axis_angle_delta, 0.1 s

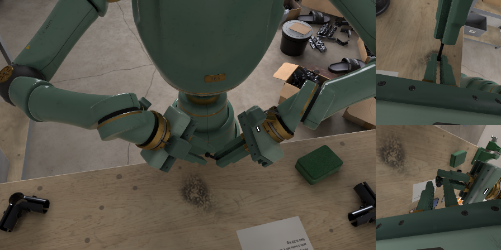R 453 -94 165, -1 70 -71, -49 62 62, 19. L 453 -54 136, 1 -75 -66, -100 -1 -1, 8. Camera 832 -185 759, -61 10 -79, 16 99 -1

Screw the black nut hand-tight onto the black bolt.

right position: 0.0 0.1 0.0; rotation: -0.01 -0.70 0.72 10.8; gripper: 0.4
left position: 0.0 0.0 0.0; gripper: 0.0
